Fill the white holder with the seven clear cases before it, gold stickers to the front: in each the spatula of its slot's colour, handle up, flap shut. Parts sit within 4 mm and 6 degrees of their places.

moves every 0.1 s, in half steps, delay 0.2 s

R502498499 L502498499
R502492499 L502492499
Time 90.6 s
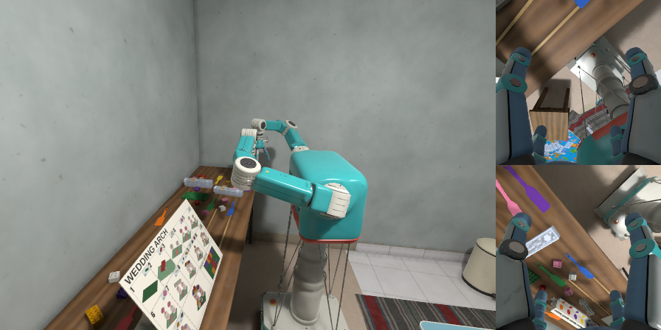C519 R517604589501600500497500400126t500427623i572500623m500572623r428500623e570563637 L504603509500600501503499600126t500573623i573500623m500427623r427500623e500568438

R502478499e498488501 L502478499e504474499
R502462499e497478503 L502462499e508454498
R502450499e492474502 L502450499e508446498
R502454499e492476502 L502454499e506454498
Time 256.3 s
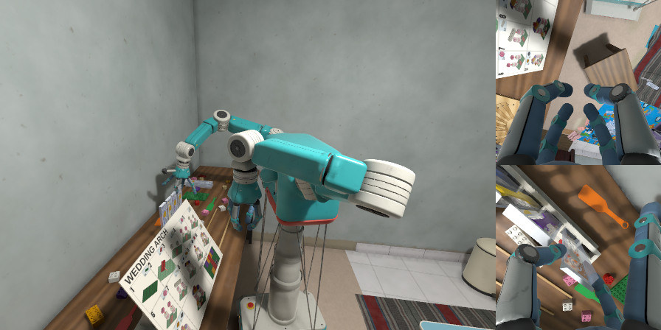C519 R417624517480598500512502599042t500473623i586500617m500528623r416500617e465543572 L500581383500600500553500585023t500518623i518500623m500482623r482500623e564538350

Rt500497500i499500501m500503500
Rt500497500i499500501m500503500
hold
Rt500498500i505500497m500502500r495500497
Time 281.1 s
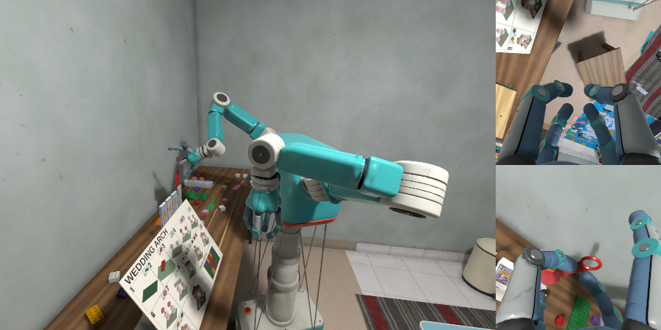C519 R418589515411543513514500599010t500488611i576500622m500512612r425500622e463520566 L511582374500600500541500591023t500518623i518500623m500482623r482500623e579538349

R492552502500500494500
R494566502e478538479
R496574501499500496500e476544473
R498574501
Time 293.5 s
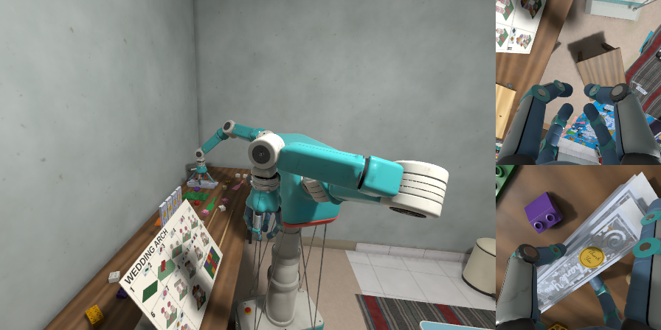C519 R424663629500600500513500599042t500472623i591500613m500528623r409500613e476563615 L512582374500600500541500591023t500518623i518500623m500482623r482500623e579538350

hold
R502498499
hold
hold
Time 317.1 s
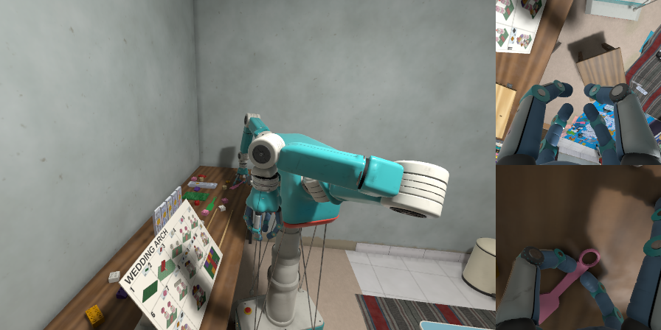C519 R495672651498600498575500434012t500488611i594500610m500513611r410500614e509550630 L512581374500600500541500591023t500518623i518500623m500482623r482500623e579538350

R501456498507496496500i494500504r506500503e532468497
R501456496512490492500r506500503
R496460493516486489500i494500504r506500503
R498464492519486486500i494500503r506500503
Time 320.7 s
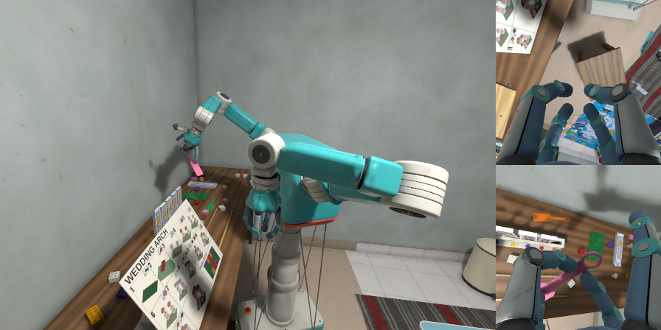C519 R428571513452580535560500580010t500489611i576500622m500512611r424500622e464519568 L511581374500600500541500591023t500518623i518500623m500482623r482500623e579538350

R488456404501476502500
R493464427499482502500
R496476455501488502500t500507495m500487491
R499488480501494502500
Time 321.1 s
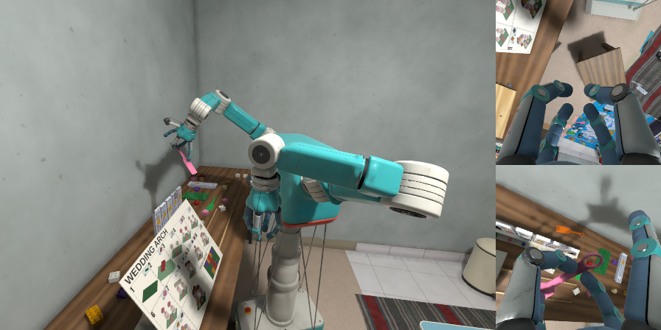C519 R425561491445579527544500590010t500489610i576500622m500513612r424500622e465516550 L511582373500600500541500591023t500518623i518500623m500482623r482500623e579538350

hold
hold
hold
hold
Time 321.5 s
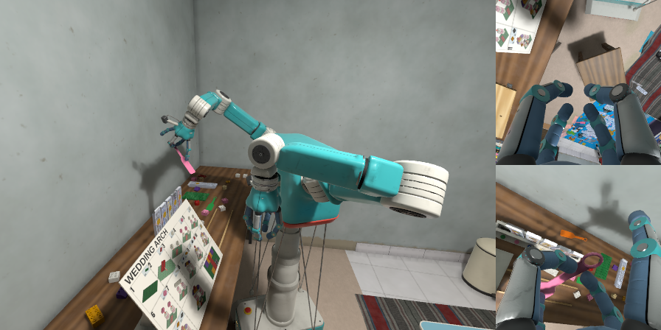C519 R424559486444579525540500592010t500489610i575500622m500512612r424500622e465516545 L511581374500600500541500591023t500518623i518500623m500482623r482500623e579538350

hold
R503498503
hold
hold
hold
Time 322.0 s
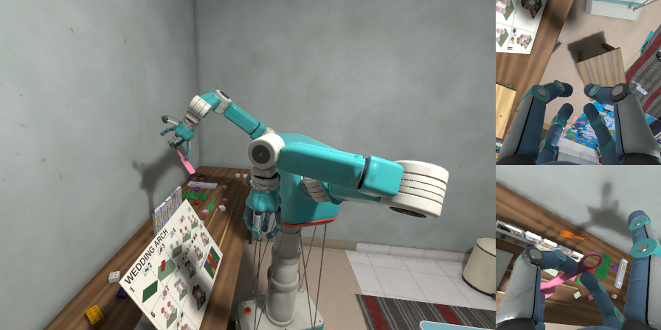C519 R424559487443579525540500592010t500489610i575500622m500512612r424500622e465516545 L511581374500600500541500591023t500518623i518500623m500482623r482500623e579538350

B500500503
B500500515
Rm500487490 B500500534
R504496499 L506498500 B500501550
R503496497 L506498498 B500502558
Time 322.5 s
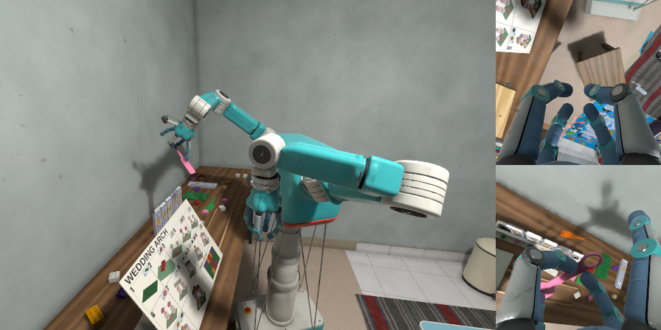C519 R424559485443579524539500592010t500489610i575500622m500512612r424500622e465516544 L513582373500600500540500592023t500518623i518500623m500482623r482500623e581538350

B500504562
B501505561
B501507551
B501508535
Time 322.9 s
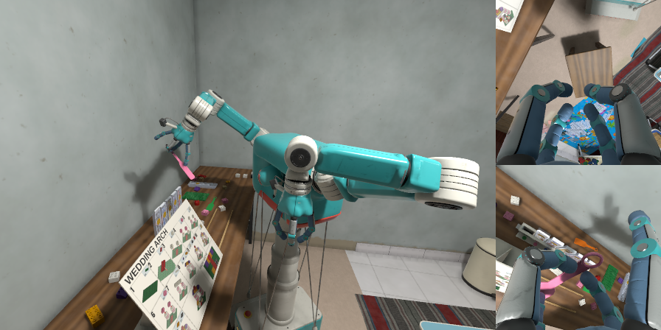C519 R427559465440579515524500597010t500489610i575500622m500512611r424500622e457516530 L532581369500600500524500597023t500518623i518500623m500482623r482500623e604538358

L498498501 B501510517
hold
R501498504 L499498502
hold
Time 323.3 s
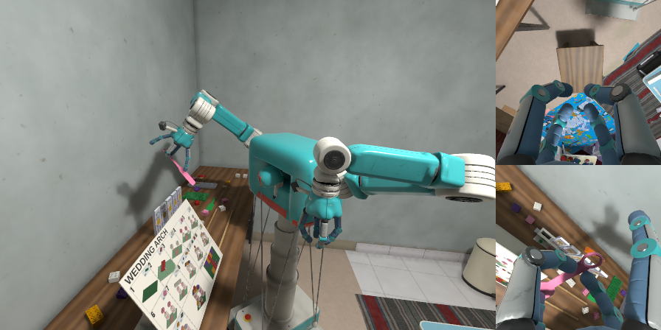C519 R429559452439579508513500599010t500489610i575500622m500512611r424500622e452516520 L545582368500600500514500599023t500518623i518500623m500482623r482500623e617538365

Rt500506496m500487489
hold
hold
hold
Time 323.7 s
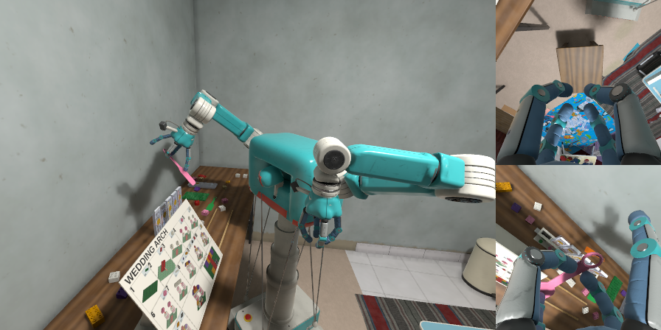C519 R430559452439579508513500599010t500489611i575500622m500512611r424500622e452516520 L545582369500600500514500599023t500518623i518500623m500482623r482500623e617538365

R501514504t500509493m500489493 B500500500
R501530504t500510492m500492496
R501522504t500511490m500497501
R501506502t500510492m500498504
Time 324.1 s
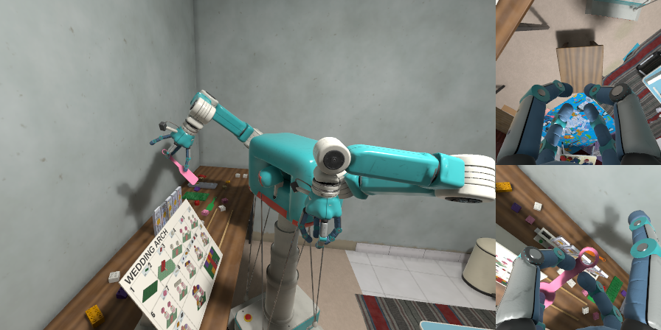C519 R430561453439579508513500599007t500486613i575500622m500507605r424500622e452517521 L545582369500600500514500599023t500518623i518500623m500482623r482500623e617538365

Rt500507494i502500499m500503507r499500499
Rt500506495i505500497m500505508r495500498
R502496506t500505496m500504506
R503496526499506496500t500502498i501500500m500501501r499500500
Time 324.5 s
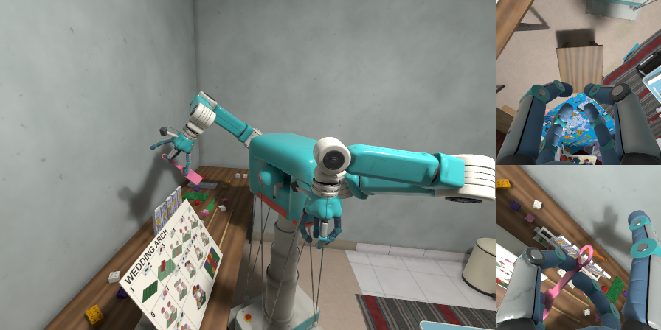C519 R430564453439579508513500599001t500487614i576500622m500501601r424500622e451518521 L545582369500600500514500599023t500518623i518500623m500482623r482500623e617538365

R505498555498512494500t500500499i497500502m500499499r504500502
R507502585498518492500t500498499m500500499
R507506610497524488500t500497499m500502499r503500501
R507516618494528487500t500496499m500504500
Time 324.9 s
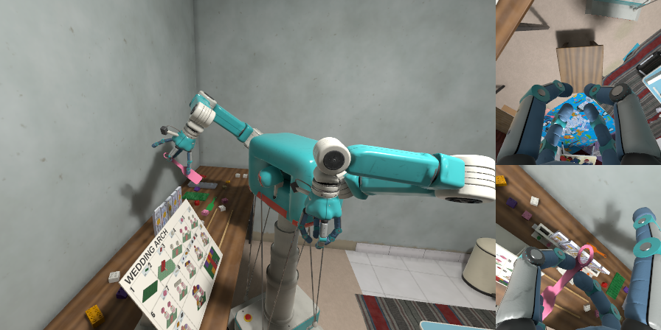C519 R430564459441580510517500599003t500486614i579500620m500503602r421500621e449517525 L545582368500600500514500599023t500518623i518500623m500482623r482500623e617538365

R509526618494528487500t500494498i509500495m500512505r490500495
R509536616494528487500t500497499i515500491m500511508r488500494e491512598
R510544613494530487500t500499499m500510508r485500491
R510550611492530488500t500501499i512500491m500507505r490500492
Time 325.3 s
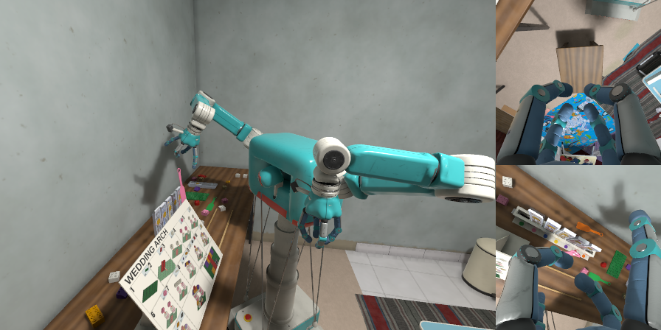C519 R432568483451585517535502594011t500482613i577500622m500506602r423500621e445518546 L545582369500600500514500599023t500518623i518500623m500482623r482500623e617538365

R508554614492530488500m500504503r493500494
R510554611492528488500i506500495m500503502r494500495
R510552611492528488500r493500494
R510552611492530488500
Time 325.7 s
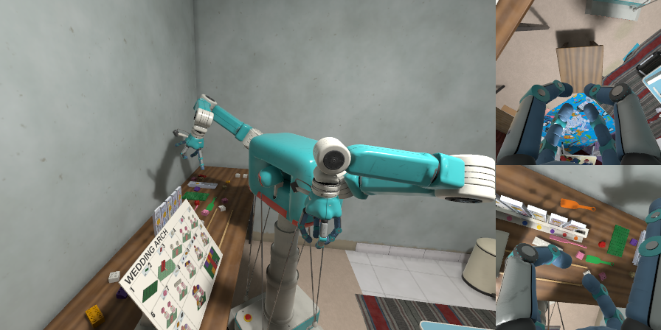C519 R434579508463590522555503583022t500481611i592500612m500516610r409500613e445524569 L545582369500600500514500599023t500518623i518500623m500482623r482500623e617538365

R508554612492530488500r497500497
R508554612491530488500
R506554612489530491500
R506554612488530493500
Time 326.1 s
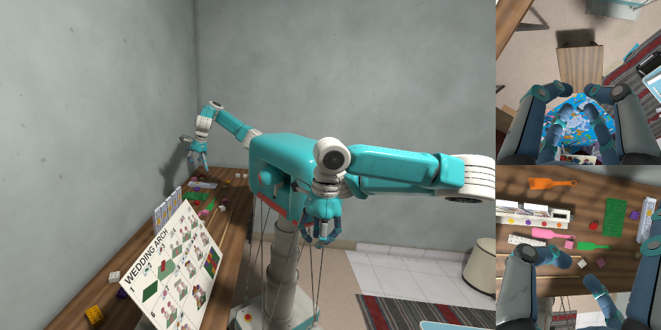C519 R437592533477595523573501569023t500481611i596500608m500518611r404500608e454534593 L545582369500600500514500599023t500518623i518500623m500482623r482500623e617538365

R504554613488532493500
R504554613486532494500e609538566
R501556612486532494500e608536555
R501556612486532494500e600528539
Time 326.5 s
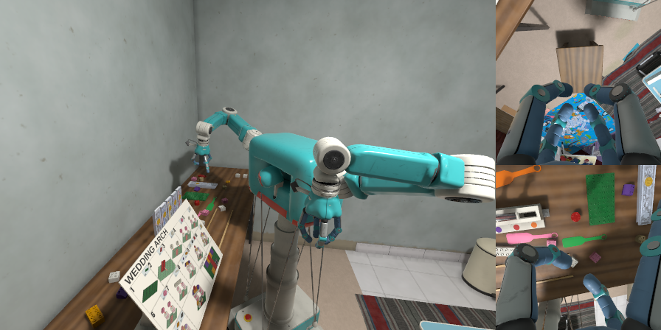C519 R438604557488598518587502550023t500481611i596500609m500518611r404500609e474543613 L545582369500600500514500599023t500518623i518500623m500482623r482500623e617538365

R501556612486532495500e587516524
R501554612486532495500e575514517
R504552605486530495500e552504507
R502540582489524497500e529490500
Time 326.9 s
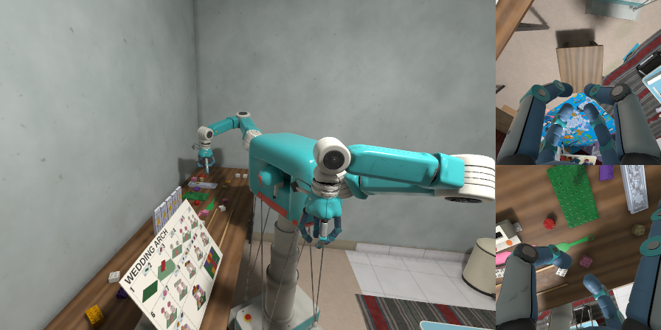C519 R439617581496600508596502527023t500481611i596500609m500518611r404500608e496549622 L545582369500600500514500599023t500518623i518500623m500482623r482500623e617538365

R502528560493518498500e512484497
R500512531e499488496
hold
R500498500500500500500
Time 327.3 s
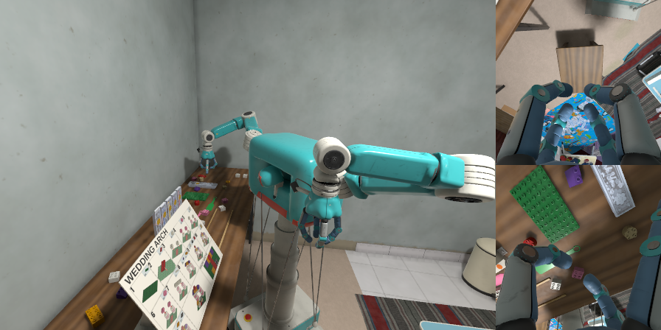C519 R440627600500600500600500509023t500481611i596500609m500518611r404500608e504548623 L545582369500600500514500599023t500518623i518500623m500482623r482500623e617538365

hold
R501500496502500499500
R502516483508502500500
R503538464517504502500
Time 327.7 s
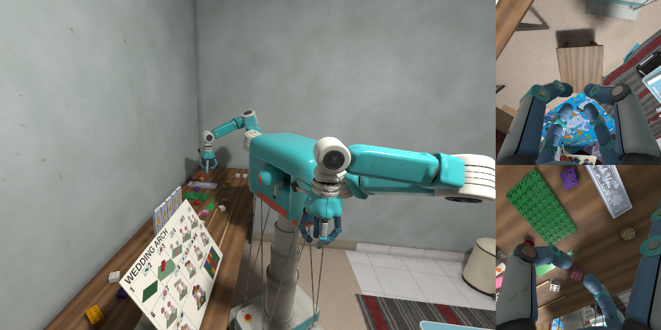C519 R440627601500600500600500508023t500481611i596500609m500518611r404500608e504547623 L545582369500600500514500599023t500518623i518500623m500482623r482500623e617538365

R503562443529508500500
R504580431537510500500
R503584429538510502500
R505580436532510502500
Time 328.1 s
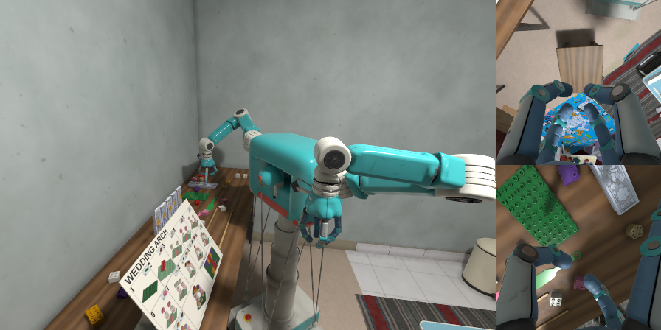C519 R441638592500599517600499503023t500481611i596500609m500518611r404500608e493545621 L545582369500600500514500599023t500518623i518500623m500482623r482500623e617538365

R505568457519506501500
R502556479509504502500
R502550493504502501500e457532472
R502546499
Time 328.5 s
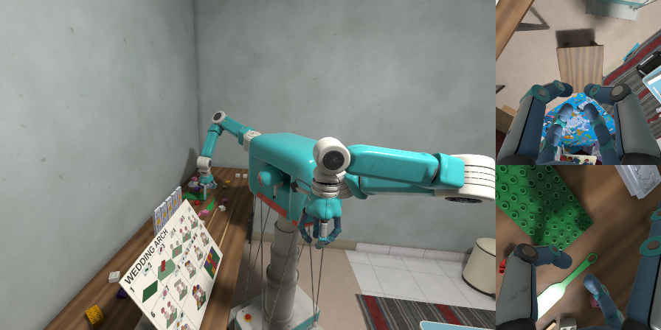C519 R441654581501593536600500499023t500481611i596500609m500518611r404500608e461549607 L545582368500600500514500599023t500518623i518500623m500482623r482500623e617538365

R500534500
R500518500
R500506500
hold
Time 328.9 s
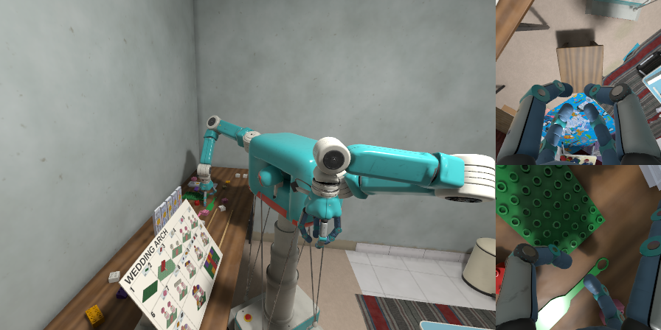C519 R442663581501593537600500498023t500481611i596500609m500518611r404500608e454555602 L545582369500600500514500599023t500518623i518500623m500482623r482500623e617538365

hold
R514498498
R528498496
R534496495
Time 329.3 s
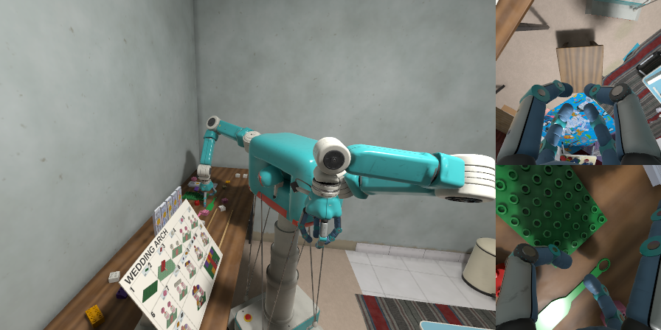C519 R442664580501593537600500498023t500481611i596500609m500518611r404500608e453555601 L545582369500600500514500599023t500518623i518500623m500482623r482500623e617538365

R530496496r501500501
R518498497r500500501
hold
hold
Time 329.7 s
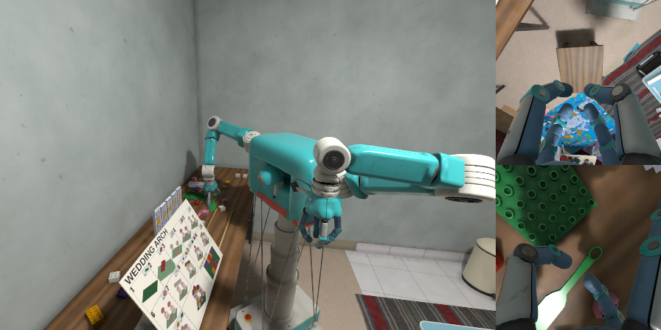C519 R448664579501593537600500498023t500481611i596500609m500518611r404500608e454555602 L545582369500600500514500599023t500518623i518500623m500482623r482500623e617538365

Rr501500501
R498496501r502500501
R490482492
R479470483r499500499
R470474465
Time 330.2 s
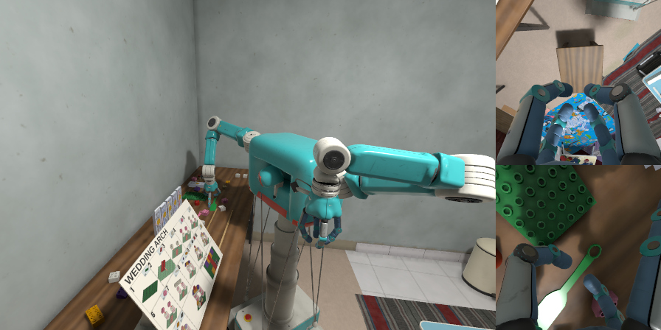C519 R448663579501593537600500498023t500481611i596500609m500518611r405500610e454555602 L545582369500600500514500599023t500518623i518500623m500482623r482500623e617538365

R464486452
R467496449
R476502457
R488510472e475510469
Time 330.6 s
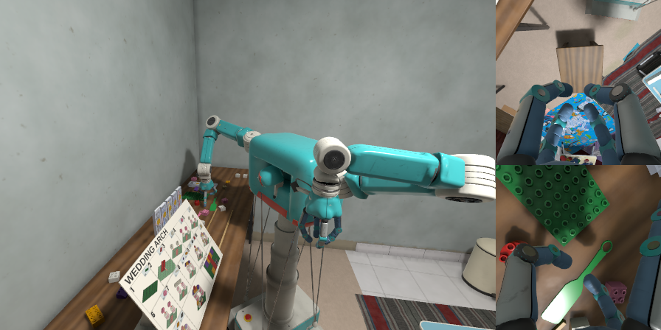C519 R442659572501593537600500498023t500481611i596500609m500518611r404500608e451555599 L545582369500600500514500599023t500518623i518500623m500482623r482500623e617538365

R498518486
R502518493
R502512499
R501506502
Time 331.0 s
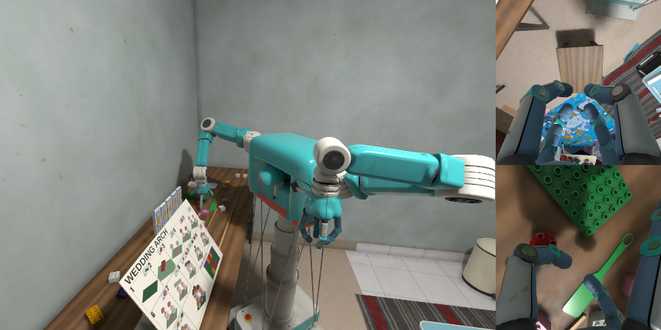C519 R439662566501593537600500498023t500481611i596500609m500518611r404500608e446557593 L545582369500600500514500599023t500518623i518500623m500482623r482500623e617538365

hold
hold
hold
R500496515
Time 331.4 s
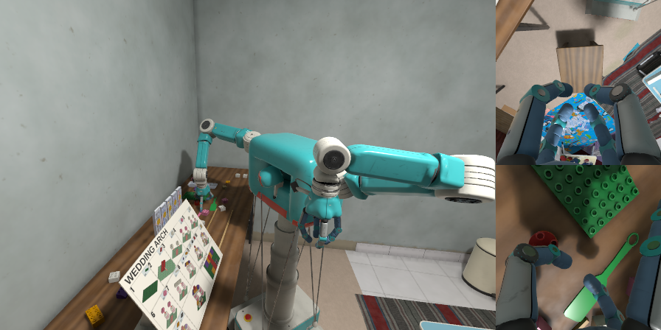C519 R439664565501593537600500498023t500481611i596500609m500518611r403500608e445559592 L545582369500600500514500599023t500518623i518500623m500482623r482500623e617538365

R500496529
R499498535
R499498534
R498496532
